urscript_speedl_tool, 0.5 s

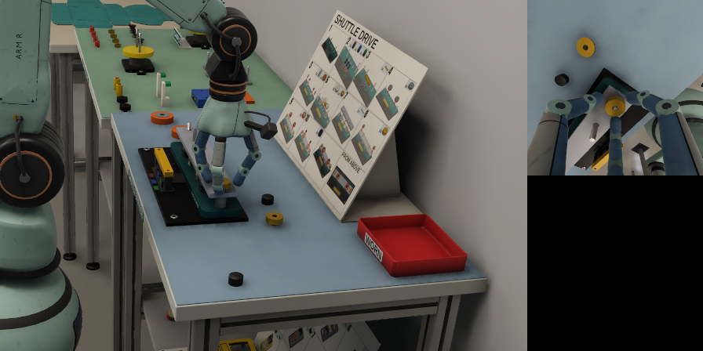R -26 568 1258, 0 100 0, -93 0 -38, 39, tips 0 -28 146, 24 13 147, -23 14 146. Base. Camera 639, 3 40 91, 100 -8 0

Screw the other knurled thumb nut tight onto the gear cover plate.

speedl(in_tool([0.002, -0.003, -0.038, 0.00, 0.00, -0.42]), a=5)
rq_move(183)
set_thumb([0.000, 0.000, 0.000])
set_index([0.000, 0.000, 0.000])
set_middle([0.000, 0.000, 0.000])
set_base([0.000, 0.000, 0.000])
